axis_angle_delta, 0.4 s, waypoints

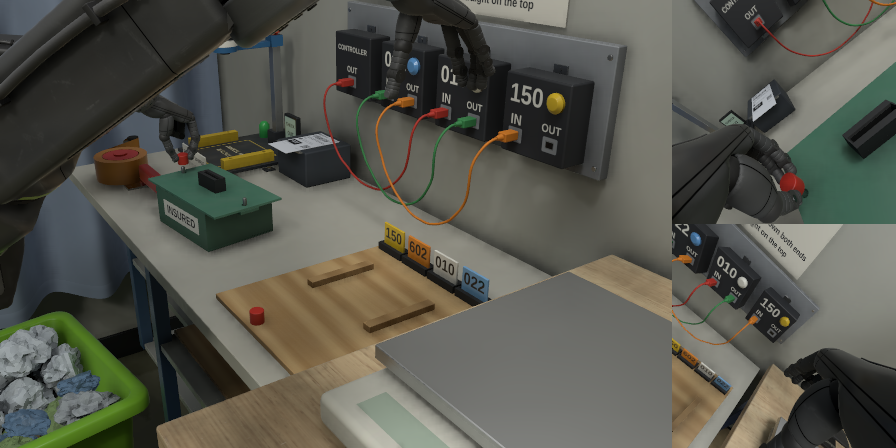R 543 -168 345, 0 0 -100, 100 0 0, 81, tips 13 -10 103, 18 89 104, 3 90 105, -11 90 102, -24 88 86. L 463 443 111, 2 -3 -100, -99 -15 -2, 13, tips 12 -27 104, 20 -53 105, 5 -52 105, -9 -36 47, -18 -35 43. Base. Camera 75 -754 512, 47 79 -40, 86 -52 -1

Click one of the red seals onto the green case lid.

right position: 0.0 -0.1 0.0; rotation: 0.48 -0.88 -0.02 0.1
left position: -0.1 0.0 -1.0; rotation: -0.76 -0.65 -0.09 0.8; gripper: 0.0; thumb: 0.1 -1.2 -0.4; index: -0.1 0.7 -0.2; middle: 0.0 0.6 -0.3; ring: 0.0 0.0 0.0; little: 0.1 0.1 0.1
base: 0.0 0.0 0.0
